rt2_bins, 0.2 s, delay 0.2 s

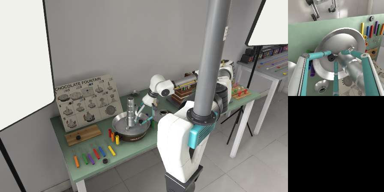R 473 -247 101, 26 28 -92, 77 51 38, 42, tips 0 -27 199, 24 14 200, -24 14 200. Base. Camera -227 483 907, 57 -63 -52, -74 -67 1

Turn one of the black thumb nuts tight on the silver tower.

0 135 133 128 120 120 154 192 128 128 128 128 128 128 128 128 128 128 128 128
